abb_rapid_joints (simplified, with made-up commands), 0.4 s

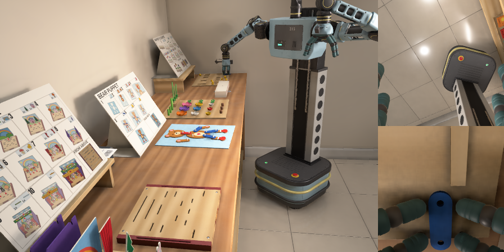R joints 79 137 -120 83 -75 54 -103, -14 -675 779, 0 0 -100, -74 -68 0, 24, tips 19 -20 109, 19 20 109, -19 20 109, -19 -20 109. L joints 116 86 -86 121 -72 114 -37, 341 355 1086, 0 0 -100, 24 -97 0, 112, tips 19 66 131, 19 -66 131, -19 -66 131, -19 66 131. Torso joints 660. Base. Camera 1698 1178 1343, -53 -76 -37, -80 60 -7
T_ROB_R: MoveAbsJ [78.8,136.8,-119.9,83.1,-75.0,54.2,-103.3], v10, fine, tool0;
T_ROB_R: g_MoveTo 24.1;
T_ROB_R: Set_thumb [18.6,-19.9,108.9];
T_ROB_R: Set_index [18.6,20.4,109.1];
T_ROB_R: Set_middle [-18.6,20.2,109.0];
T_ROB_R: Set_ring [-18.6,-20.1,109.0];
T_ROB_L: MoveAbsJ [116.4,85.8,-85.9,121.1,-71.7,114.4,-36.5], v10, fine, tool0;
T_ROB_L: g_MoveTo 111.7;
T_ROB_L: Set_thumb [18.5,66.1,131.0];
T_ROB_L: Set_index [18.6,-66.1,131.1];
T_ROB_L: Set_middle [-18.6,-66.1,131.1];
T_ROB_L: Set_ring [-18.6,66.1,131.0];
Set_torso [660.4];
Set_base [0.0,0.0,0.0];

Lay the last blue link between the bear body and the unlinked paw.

T_ROB_R: MoveAbsJ [78.9,136.8,-120.0,83.0,-74.9,54.2,-103.4], v10, fine, tool0;
T_ROB_R: g_MoveTo 7.9;
T_ROB_R: Set_thumb [18.6,-11.1,108.9];
T_ROB_R: Set_index [18.6,11.8,108.9];
T_ROB_R: Set_middle [-18.6,11.6,108.9];
T_ROB_R: Set_ring [-18.6,-11.5,108.8];
